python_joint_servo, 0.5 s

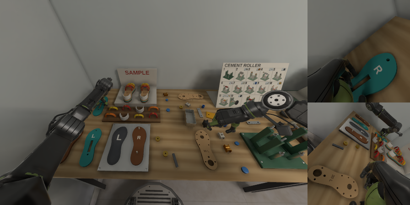R joints 66 83 -67 114 117 -67 -57, 360 -298 113, 0 0 -100, 16 99 0, 39, tips 16 10 115, 15 84 116, 6 43 74, -10 40 66, -22 39 59. L joints 62 24 -46 46 13 -99 98, 613 395 3, 0 1 -100, 1 -100 -1, 30, tips 16 -16 108, 16 -78 109, 6 -44 66, -10 -41 58, -21 -41 53. Torso joints 370. Base. Head 1 44. Camera 104 0 542, 72 1 -70, 2 -100 0
right.servo_j([1.145, 1.451, -1.175, 1.989, 2.041, -1.176, -0.992])
right.gripper.move(0.039)
right.move_thumb(0.016, 0.010, 0.115)
right.move_index(0.015, 0.084, 0.116)
right.move_middle(0.006, 0.043, 0.074)
right.move_ring(-0.010, 0.040, 0.066)
right.move_little(-0.022, 0.039, 0.059)
left.servo_j([1.077, 0.413, -0.805, 0.805, 0.230, -1.731, 1.711])
left.gripper.move(0.030)
left.move_thumb(0.016, -0.016, 0.108)
left.move_index(0.016, -0.078, 0.109)
left.move_middle(0.006, -0.044, 0.066)
left.move_ring(-0.010, -0.041, 0.058)
left.move_little(-0.021, -0.041, 0.053)
torso.move(0.370)
base.move(0.000, 0.000, 0.000)
head.move(0.017, 0.771)

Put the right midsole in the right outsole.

right.servo_j([1.145, 1.452, -1.175, 1.990, 2.041, -1.176, -0.992])
right.move_thumb(0.015, 0.010, 0.115)
right.move_index(0.015, 0.084, 0.115)
right.move_middle(0.006, 0.043, 0.073)
right.move_little(-0.021, 0.039, 0.059)
left.servo_j([1.121, 0.440, -0.786, 0.885, 0.233, -1.831, 1.673])
left.gripper.move(0.015)
left.move_thumb(0.017, -0.027, 0.106)
left.move_index(0.018, -0.065, 0.106)
left.move_middle(0.006, -0.044, 0.064)
left.move_ring(-0.010, -0.042, 0.057)
left.move_little(-0.021, -0.041, 0.051)
